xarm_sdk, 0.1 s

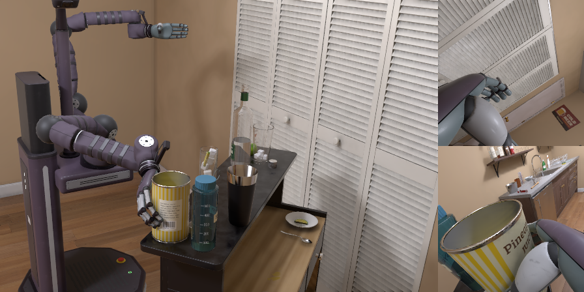R 4 -931 74, 35 -75 -56, -91 -42 0, 106, tips 15 -15 139, 21 105 140, 4 107 141, -12 105 136, -27 101 121. L 492 37 457, -8 -99 10, -100 8 -4, 114, tips 15 24 137, 21 -109 141, 4 -109 141, -13 -110 136, -28 -111 118. Camera -572 -2038 742, 51 78 -35, 85 -53 5
right.set_servo_cartesian([3.5, -930.6, 74.2, -179.9, -56.0, -65.0])
right.set_gripper_position(789)
right.move_thumb(14.9, -15.3, 139.4)
right.move_index(21.0, 105.0, 140.3)
right.move_middle(4.0, 106.5, 141.0)
right.move_ring(-12.5, 105.3, 136.4)
right.move_little(-27.4, 100.8, 120.7)
left.set_servo_cartesian([492.0, 37.1, 456.5, -21.6, -84.1, 106.9])
left.set_gripper_position(850)
left.move_thumb(15.0, 24.4, 137.4)
left.move_index(21.1, -109.3, 140.6)
left.move_middle(4.0, -109.3, 140.5)
left.move_ring(-12.6, -110.0, 135.9)
left.move_little(-28.0, -111.1, 118.1)

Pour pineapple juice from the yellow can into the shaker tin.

right.set_servo_cartesian([3.3, -930.8, 74.2, -179.8, -56.1, -65.1])
right.set_gripper_position(664)
right.move_thumb(15.4, 9.9, 145.0)
right.move_index(20.5, 80.9, 140.4)
right.move_middle(4.0, 89.9, 140.1)
right.move_ring(-12.4, 101.9, 136.3)
right.move_little(-27.4, 96.6, 120.8)
left.set_servo_cartesian([491.9, 37.2, 456.5, -21.6, -84.0, 106.9])
